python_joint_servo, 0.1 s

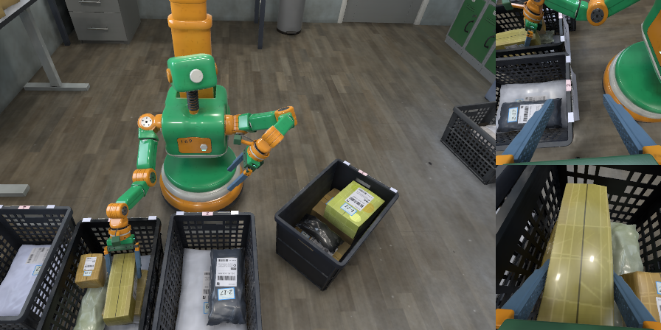R joints 54 -1 16 58 -1 -74 160, 593 -212 229, 62 7 -78, 11 -99 0, 80. L joints -36 126 57 87 -31 87 -59, 346 147 453, 0 -57 -82, -100 0 0, 80. Torso joints 115. Camera 1095 147 1268, -70 5 -71, 4 100 4
right.servo_j([0.936, -0.014, 0.285, 1.020, -0.021, -1.291, 2.792])
right.gripper.move(0.080)
left.servo_j([-0.632, 2.195, 0.993, 1.520, -0.545, 1.517, -1.034])
left.gripper.move(0.080)
torso.move(0.115)

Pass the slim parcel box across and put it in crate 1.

right.servo_j([0.934, -0.015, 0.284, 1.022, -0.021, -1.292, 2.792])
right.gripper.move(0.077)
